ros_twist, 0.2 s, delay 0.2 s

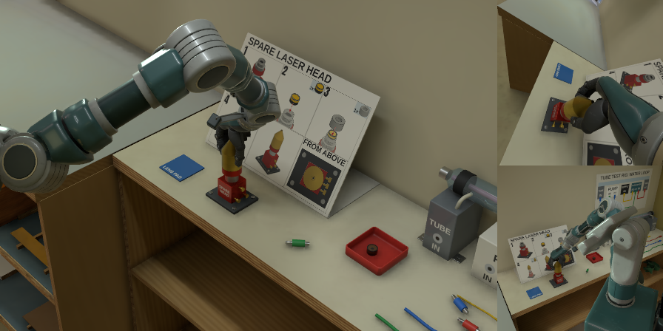R 514 -405 125, 1 0 -100, 74 67 1, 38, tips 14 20 124, 25 73 125, 7 73 125, -10 40 60, -21 40 54. Base. Camera -966 -790 1222, 78 18 -59, 24 -97 1

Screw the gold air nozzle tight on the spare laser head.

twist: {linear: {x: 0.001, y: 0.003, z: -0.001}, angular: {x: 0.04, y: 0.03, z: -2.13}}
gripper: {position: 0.023}
thumb: {thumb_x: -0.001, thumb_y: -0.005, thumb_z: 0.005}
index: {index_x: -0.001, index_y: 0.005, index_z: 0.000}
middle: {middle_x: 0.000, middle_y: 0.000, middle_z: 0.000}
ring: {ring_x: 0.000, ring_y: 0.000, ring_z: 0.000}
little: {little_x: -0.002, little_y: 0.004, little_z: -0.005}
cmd_vel: {linear: {x: 0.000, y: 0.000}, angular: {z: 0.00}}
